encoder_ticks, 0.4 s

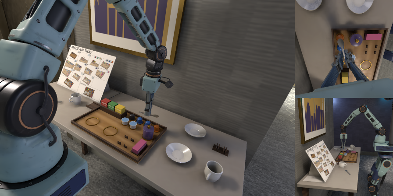R joints -17 36 -26 105 23 44 -127, 511 -26 107, -1 1 -100, -96 -26 0, 7. Torso joints 410. Base. Camera -70 -339 521, 77 43 -46, 53 -84 10
1856,2459,1752,3246,2305,2550,607,7,410,0,0,2048

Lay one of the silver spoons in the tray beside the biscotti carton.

1881,2399,1791,3339,2263,2503,425,5,410,0,0,2048
